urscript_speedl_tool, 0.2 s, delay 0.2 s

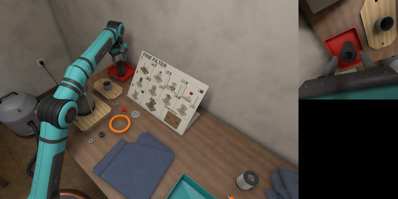R -183 717 930, 0 100 0, -77 0 -64, 66. Base. Camera 1654, 1 76 65, 100 -1 0

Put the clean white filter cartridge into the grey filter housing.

speedl(in_tool([0.246, 0.114, -0.050, 0.00, 0.00, 0.00]), a=5)
rq_move(101)
set_base([0.000, 0.000, 0.00])
